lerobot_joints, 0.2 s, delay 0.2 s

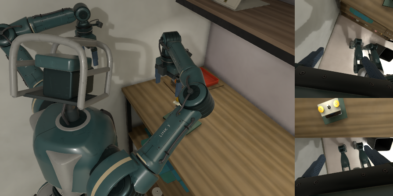R joints 122 2 -97 67 -59 97 -115, 456 44 327, 0 0 -100, 0 -100 0, 110. L joints 21 130 2 111 135 -98 18, 283 389 373, 0 0 -100, 0 -100 0, 110. Torso joints 373. Base. Camera -137 -556 930, 49 61 -62, 78 -63 1
{"right_j1.pos": 121.6, "right_j2.pos": 1.5, "right_j3.pos": -97.1, "right_j4.pos": 66.8, "right_j5.pos": -58.5, "right_j6.pos": 97.1, "right_j7.pos": -114.7, "right_grip.pos": 100, "left_j1.pos": 20.9, "left_j2.pos": 130.4, "left_j3.pos": 2.4, "left_j4.pos": 111.0, "left_j5.pos": 135.4, "left_j6.pos": -98.2, "left_j7.pos": 17.5, "left_grip.pos": 100, "t1.pos": 373.1, "forward.pos": 0.0, "left.pos": 0.0, "turn_left.pos": 0.0}

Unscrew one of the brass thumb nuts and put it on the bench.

{"right_j1.pos": 121.6, "right_j2.pos": 1.7, "right_j3.pos": -97.0, "right_j4.pos": 67.0, "right_j5.pos": -58.5, "right_j6.pos": 97.0, "right_j7.pos": -114.7, "right_grip.pos": 100, "left_j1.pos": 20.8, "left_j2.pos": 130.5, "left_j3.pos": 2.6, "left_j4.pos": 111.0, "left_j5.pos": 135.5, "left_j6.pos": -98.2, "left_j7.pos": 17.6, "left_grip.pos": 100, "t1.pos": 373.1, "forward.pos": 66.6, "left.pos": -3.5, "turn_left.pos": 10.0}
